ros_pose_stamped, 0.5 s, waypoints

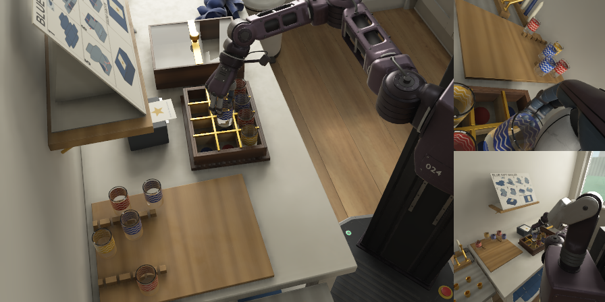R 182 -565 123, 1 1 -100, 100 5 1, 38, tips 13 12 104, 20 63 105, 6 62 105, -8 36 47, -18 35 42. Base. Camera 900 -5 1102, -49 -37 -79, -61 79 0
pose: {position: {x: 0.1818, y: -0.5652, z: 0.1226}, orientation: {x: 0.689, y: 0.724, z: 0.005, w: 0.001}}
gripper: {position: 0.0377}
thumb: {thumb_x: 0.0126, thumb_y: 0.0124, thumb_z: 0.1043}
index: {index_x: 0.0201, index_y: 0.0629, index_z: 0.1055}
middle: {middle_x: 0.0056, middle_y: 0.0624, middle_z: 0.1055}
ring: {ring_x: -0.0084, ring_y: 0.0359, ring_z: 0.0467}
little: {little_x: -0.0183, little_y: 0.0354, little_z: 0.0424}
base: {forward: 0.0000, left: 0.0000, turn_left: 0.000}

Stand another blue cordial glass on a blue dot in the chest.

pose: {position: {x: 0.1828, y: -0.5650, z: 0.0745}, orientation: {x: 0.689, y: 0.725, z: 0.004, w: 0.002}}
gripper: {position: 0.0225}
thumb: {thumb_x: 0.0136, thumb_y: 0.0263, thumb_z: 0.1023}
index: {index_x: 0.0192, index_y: 0.0559, index_z: 0.1044}
middle: {middle_x: 0.0054, middle_y: 0.0564, middle_z: 0.1041}
ring: {ring_x: -0.0089, ring_y: 0.0353, ring_z: 0.0473}
little: {little_x: -0.0180, little_y: 0.0354, little_z: 0.0424}
base: {forward: 0.0000, left: -0.0001, turn_left: 0.000}
